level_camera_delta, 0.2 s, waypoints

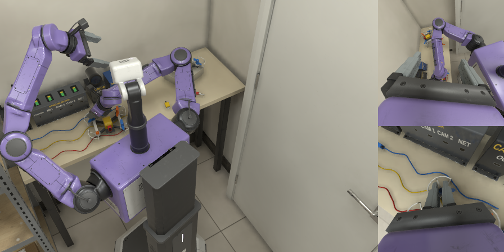R -425 1258 1166, -59 77 22, 35 0 94, 13. L -291 806 1042, 59 63 51, 35 37 -86, 94. Base. Camera 1318, 1 75 66, 100 -2 0

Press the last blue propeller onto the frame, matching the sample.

R500507500500500500487 L500500500 B500500500
